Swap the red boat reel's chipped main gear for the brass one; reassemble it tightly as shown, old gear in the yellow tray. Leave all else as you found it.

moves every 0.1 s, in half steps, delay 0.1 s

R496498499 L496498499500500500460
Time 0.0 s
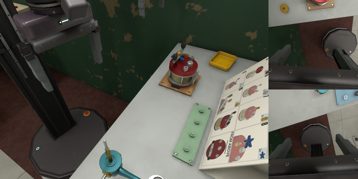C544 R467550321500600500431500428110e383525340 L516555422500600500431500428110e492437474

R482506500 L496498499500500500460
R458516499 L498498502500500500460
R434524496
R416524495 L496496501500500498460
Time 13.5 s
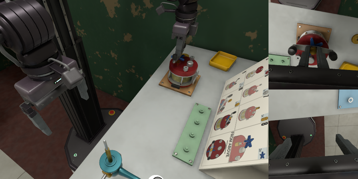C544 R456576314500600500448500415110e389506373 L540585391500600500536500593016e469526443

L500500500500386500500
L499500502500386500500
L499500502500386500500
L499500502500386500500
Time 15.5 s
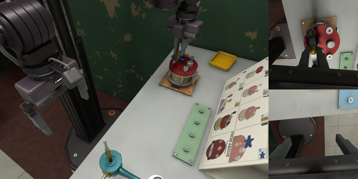C544 R456576314500600500448500415110e389506373 L541585391500600500587500451016e483527447

L496498499500386500500e497500501
L496498499500386500500e500500500
L498498499500386500500e500502500
L498498499500386500500e503502499
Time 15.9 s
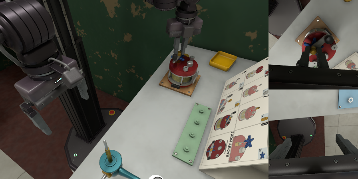C544 R456576315500600500448500415110e389506373 L540585391500600500597500525016e482527447

L498498499498386499500e503502499
L498498499498392499512e503502499
L498498499500434500500
L498498499500478500500
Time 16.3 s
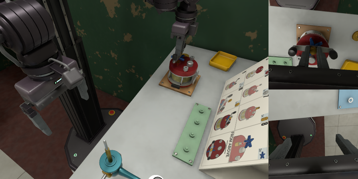C544 R456576314500600500448500415110e389506373 L540585391500600500538500592016e484527448

hold
hold
L499500502
hold
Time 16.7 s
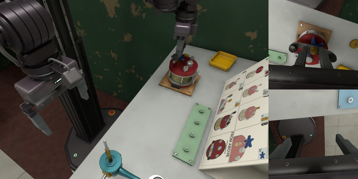C544 R456576314500600500448500415110e389506373 L540585391500600500534500594028e484528447

hold
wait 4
L499500502
hold
hold
